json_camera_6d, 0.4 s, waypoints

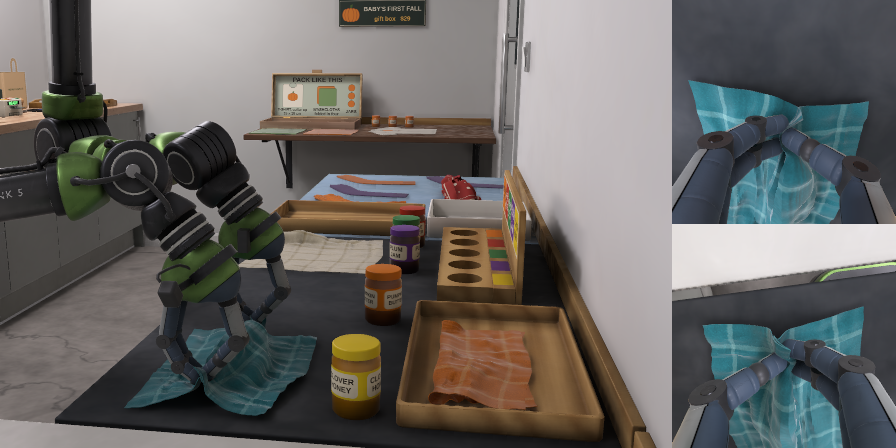R -153 169 890, -1 98 21, -98 -5 18, 0, tips 0 -6 141, 12 6 143, -12 13 147. L -117 129 1074, -1 98 21, 98 5 -18, 0, tips 0 7 141, 12 -5 144, -12 -7 143. Base. Camera 399, 0 -98 -21
{"right": {"position": [-0.153, 0.169, 0.890], "rotation": [-0.189, 0.209, -0.960, -0.982, -0.048, 0.183], "gripper": 0.000, "thumb": [0.000, -0.006, 0.141], "index": [0.012, 0.006, 0.143], "middle": [-0.012, 0.013, 0.147]}, "left": {"position": [-0.117, 0.129, 1.074], "rotation": [0.182, -0.208, 0.961, 0.983, 0.049, -0.175], "gripper": 0.000, "thumb": [0.000, 0.007, 0.141], "index": [0.012, -0.005, 0.144], "middle": [-0.012, -0.007, 0.143]}, "base": [0.000, 0.000, 0.000]}

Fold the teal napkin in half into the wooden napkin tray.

{"right": {"position": [-0.127, 0.072, 0.868], "rotation": [-0.189, 0.205, -0.960, -0.982, -0.019, 0.189], "gripper": 0.000, "thumb": [0.000, 0.004, 0.137], "index": [0.012, 0.000, 0.140], "middle": [-0.012, -0.001, 0.140]}, "left": {"position": [-0.091, 0.030, 1.054], "rotation": [0.182, -0.205, 0.962, 0.983, 0.016, -0.182], "gripper": 0.000, "thumb": [0.000, -0.003, 0.137], "index": [0.012, 0.006, 0.140], "middle": [-0.012, 0.000, 0.141]}, "base": [0.000, 0.000, 0.000]}
